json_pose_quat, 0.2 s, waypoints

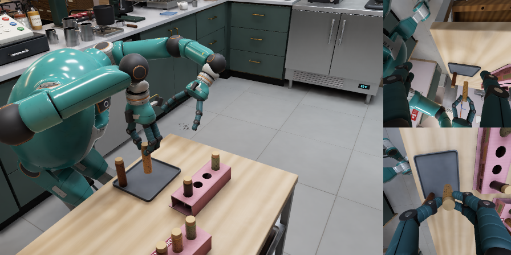R 426 -370 986, 0 1 -100, 87 -48 -1, 16, tips 0 -16 145, 12 17 146, -12 16 146. L 482 -101 937, -51 -53 -67, 81 -57 -17, 126, tips 0 75 145, 12 -74 147, -12 -74 147. Base. Camera 671 -1083 1491, -13 85 -52, 99 13 -3
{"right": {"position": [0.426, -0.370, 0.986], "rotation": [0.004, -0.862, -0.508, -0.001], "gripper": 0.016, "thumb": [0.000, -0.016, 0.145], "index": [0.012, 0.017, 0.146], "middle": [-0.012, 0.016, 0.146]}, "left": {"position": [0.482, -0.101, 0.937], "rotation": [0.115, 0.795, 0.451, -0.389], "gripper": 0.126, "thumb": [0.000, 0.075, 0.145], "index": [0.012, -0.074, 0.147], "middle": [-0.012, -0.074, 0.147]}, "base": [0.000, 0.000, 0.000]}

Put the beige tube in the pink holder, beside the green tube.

{"right": {"position": [0.465, -0.365, 1.000], "rotation": [0.002, -0.862, -0.508, 0.000], "gripper": 0.001, "thumb": [0.000, -0.007, 0.142], "index": [0.012, 0.009, 0.143], "middle": [-0.012, 0.009, 0.143]}, "left": {"thumb": [0.000, 0.074, 0.146]}}
